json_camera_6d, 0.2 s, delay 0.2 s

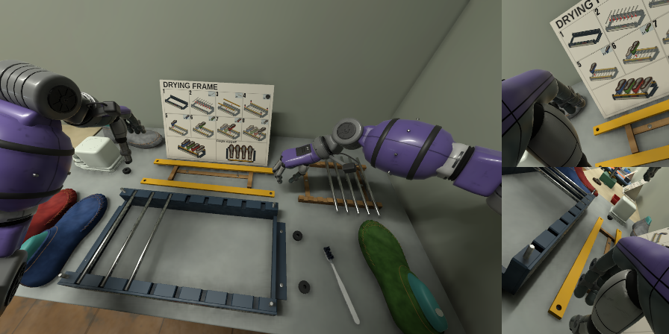R 113 38 581, -15 63 76, -99 -15 -6, 20, tips 15 29 124, 24 64 126, 7 64 126, -10 40 66. L -310 -63 484, 0 66 75, 13 75 -65, 96, tips 15 12 123, 21 -106 124, 4 -106 125, -12 -107 122. Base. Head -7 49. Camera 552, 0 -66 -75
{"right": {"position": [0.113, 0.038, 0.581], "rotation": [-0.074, 0.758, -0.648, -0.986, -0.152, -0.065], "gripper": 0.020, "thumb": [0.015, 0.029, 0.124], "index": [0.024, 0.064, 0.126], "middle": [0.007, 0.064, 0.126], "ring": [-0.010, 0.040, 0.066]}, "left": {"position": [-0.310, -0.063, 0.484], "rotation": [0.992, -0.098, 0.085, 0.129, 0.747, -0.653], "gripper": 0.096, "thumb": [0.015, 0.012, 0.123], "index": [0.021, -0.106, 0.124], "middle": [0.004, -0.106, 0.125], "ring": [-0.012, -0.107, 0.122]}, "base": [0.000, 0.000, 0.000], "head": [-0.130, 0.848]}

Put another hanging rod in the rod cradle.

{"right": {"position": [0.213, 0.029, 0.611], "rotation": [-0.091, 0.750, -0.655, -0.994, -0.109, 0.013], "gripper": 0.020, "thumb": [0.015, 0.029, 0.124], "index": [0.024, 0.064, 0.126], "middle": [0.007, 0.064, 0.126], "ring": [-0.010, 0.040, 0.065]}, "left": {"position": [-0.310, -0.062, 0.485], "rotation": [0.992, -0.097, 0.085, 0.129, 0.745, -0.654], "gripper": 0.096, "thumb": [0.015, 0.012, 0.123], "index": [0.021, -0.106, 0.124], "middle": [0.004, -0.106, 0.125], "ring": [-0.012, -0.107, 0.122]}, "base": [0.000, 0.000, 0.000], "head": [-0.130, 0.848]}
